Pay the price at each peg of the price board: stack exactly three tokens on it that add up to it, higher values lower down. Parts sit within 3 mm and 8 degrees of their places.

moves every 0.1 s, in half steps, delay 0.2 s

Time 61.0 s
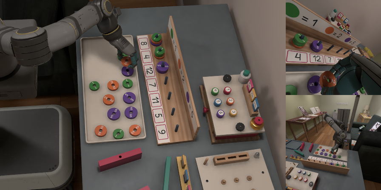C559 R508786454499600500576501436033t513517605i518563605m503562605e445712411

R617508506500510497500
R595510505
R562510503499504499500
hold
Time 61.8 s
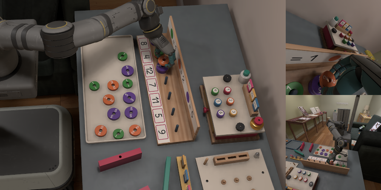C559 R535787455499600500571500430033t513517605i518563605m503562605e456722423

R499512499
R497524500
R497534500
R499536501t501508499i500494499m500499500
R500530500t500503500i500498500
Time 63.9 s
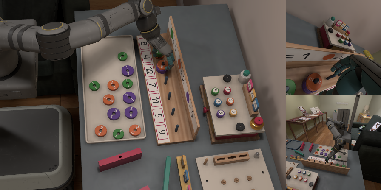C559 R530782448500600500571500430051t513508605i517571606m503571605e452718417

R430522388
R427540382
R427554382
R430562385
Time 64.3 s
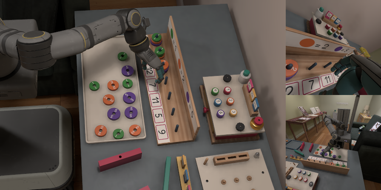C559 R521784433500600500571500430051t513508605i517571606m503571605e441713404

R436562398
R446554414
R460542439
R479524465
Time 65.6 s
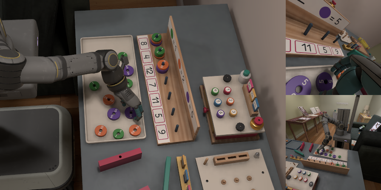C559 R507800411500600500571500430046t513510605i517569606m503568605e427715393

Rt500505499i500498499m500500499
Rt501510498i500495498m500500499
R501498501i500493499m500498499
R501482501t501510498i500492499m500496500
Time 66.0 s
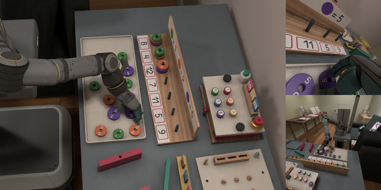C559 R507802411500600500571500430038t513514604i517566605m503564605e428717392

R504466502t501510499i500491499
R515450513
R530444527
R552442547
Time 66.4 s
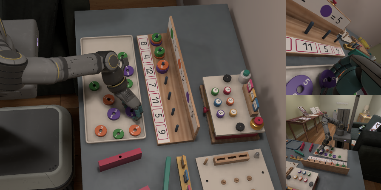C559 R507798412500600500571500430037t513514604i518565605m503563605e427715393

R568448562
R583458578
R591468587
R592478592
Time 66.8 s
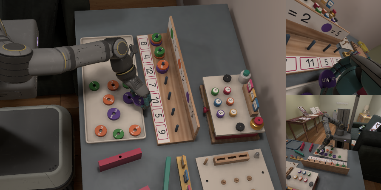C559 R517790420500600500571500430037t513514605i518565605m503563605e435714399

R590486589
R579494580
R567500566
R543502544
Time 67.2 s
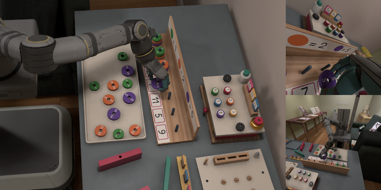C559 R532787435499600500571500430037t513514605i518565605m503563605e448719410

hold
hold
R501498499
R501498499501500499500
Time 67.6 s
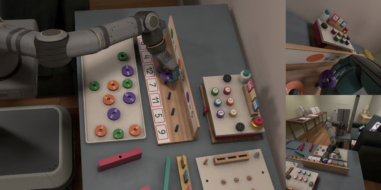C559 R537787440499600500571500430037t513514605i518565605m503563605e453722415

hold
R499504499
R497516497
R496530498
R497544497
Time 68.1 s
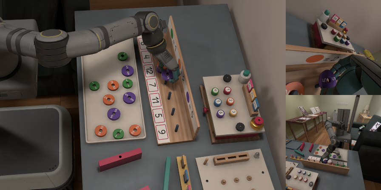C559 R537787440500600500571500430037t513514605i518565605m503563605e453722415

R499550499
R499550499
R500542500t501506500i500496500m500499500
R500530500t500499500i500499500m500499500
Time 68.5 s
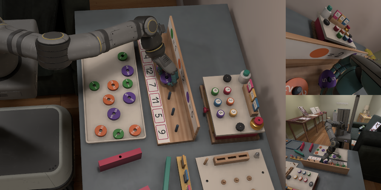C559 R537794440500600500571500430037t513514605i518565605m503563605e454725415

R500518500i500501500m500501500
R500508500t500499500i500502500m500502500
Rt500499500i500503500m500503500
Rt500497500i500503500m500503500
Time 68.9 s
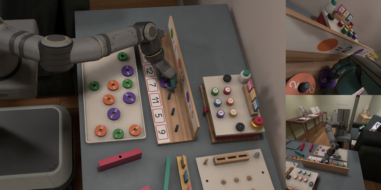C559 R537799440500600500571500430040t513512605i518566605m503563605e454727415

Rt500495500i500505500m500506500
Ri500503500
hold
R500496500t500503500i500497500m501498500
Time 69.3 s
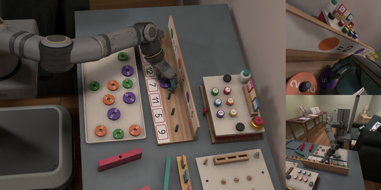C559 R537799440500600500571500430049t513508605i518571605m503569605e454727415

R501486499500498500500i500498500m501498500
R500472500500496500500t500508500i499496500m500497500
R493460498500494500500t500501500i500499500m499500500
R482452501500492500500t500504500i500496500m500498500
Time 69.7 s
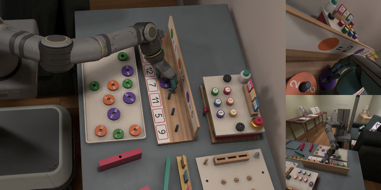C559 R537799440500600500571500430045t513511605i518569605m504568605e454727415

R463456498500492500500t500498500i500499500m500499500
R445464499500490500500
R421482500500490500500i500501500
R402498500500490500500m500501500
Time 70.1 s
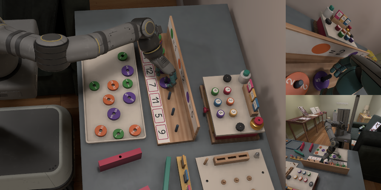C559 R534792440500600500574500433041t513513605i518566605m503567605e450721411

R390518501500490500500
R385530499500490503500
R394536500500492503500
R411534501500494503500
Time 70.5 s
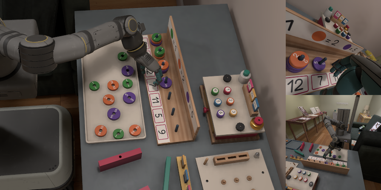C559 R518792440501600500578499438043t513511605i518567605m503567605e441715404

R442524499
R470514500
hold
hold
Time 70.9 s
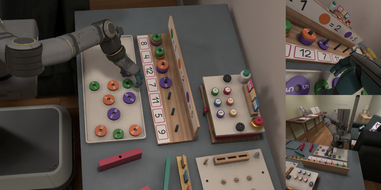C559 R505797440500600500580500440043t513511605i518567605m503567605e437713401

hold
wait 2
R500514500
R500528500t500503500i500497500m500497500
R500534500t500509500i500492500m500492500
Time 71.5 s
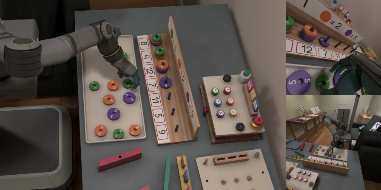C559 R504797440500600500580500440043t513511605i518567605m503568605e437713401

R500530500t500509500i500491500m500491500
Rt500505499i500497500m500499500
R500510500t501508498i500495499m500499499
Rt501511497i500493498m500498499
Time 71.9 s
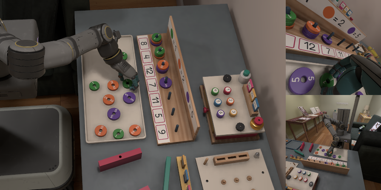C559 R504802440500600500580500440031t512517605i518561606m503560605e439716401

R501498499t501510498
R501484499t501510498i499492498
R504466499
R520448498500502500500
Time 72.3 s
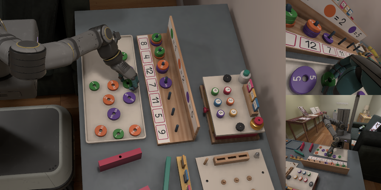C559 R504802440500600500580500440029t513519604i518561605m503560605e439716401

R540440499
R572440499500504500500
R599446501500506500500
R620456501500508500500
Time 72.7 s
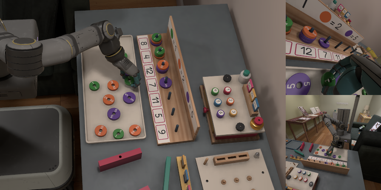C559 R509793440500600500579500439029t513519604i517561605m503560605e438713402

R630468503500508500500
R620482501500506500500
R602492501501506499500
R565498500500504497500
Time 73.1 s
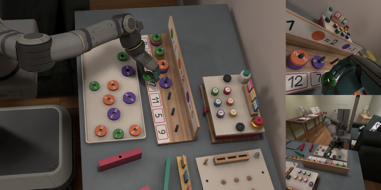C559 R526788440499600500577501436029t513519604i517561605m503560605e447717410

R534500499
hold
hold
hold
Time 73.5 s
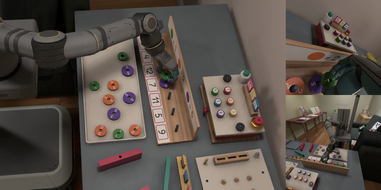C559 R537787440500600500576500435029t513519604i517561605m503560605e451721414

R500500500
R500506500
R499518501
R499530501
R499538501
